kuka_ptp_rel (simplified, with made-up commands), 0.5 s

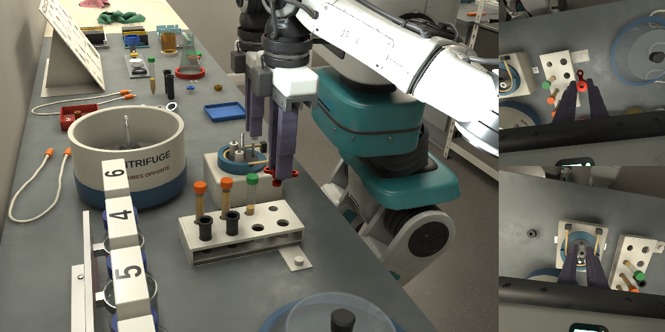R joints 107 -2 -91 97 -73 87 -87, 319 89 145, 0 0 -100, -9 100 0, 16. L joints 104 78 -79 123 107 -109 54, 333 341 195, 0 0 -100, -9 100 0, 21. Torso joints 302. Base. Camera 523 985 563, -19 -86 -48, -98 20 2

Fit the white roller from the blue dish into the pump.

R: PTP_REL {A1 -0.45, A2 -0.10, A3 -0.44, A4 0.24, A5 -0.51, A6 -0.45, A7 0.23}
R: GRIP(8.8)
L: GRIP(9.9)
